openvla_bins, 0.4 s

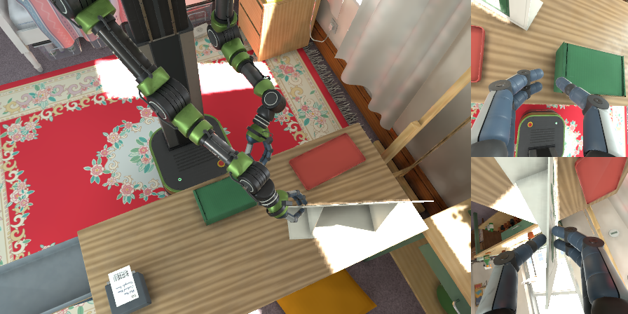R 220 167 1163, 75 17 65, 3 -97 22, 9, tips 0 -13 145, 12 12 147, -12 13 146. L 89 16 1319, 6 89 46, -90 25 -36, 19, tips 0 19 146, 12 -18 146, -12 -18 146. Base. Camera 2198, 1 -42 -91

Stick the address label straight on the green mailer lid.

128 128 128 128 128 128 0 128 128 128 128 127 128 128 122 128 128 128 128 128 128 128 39 128 128 128 128 128 128 128 128 128 128 128 128
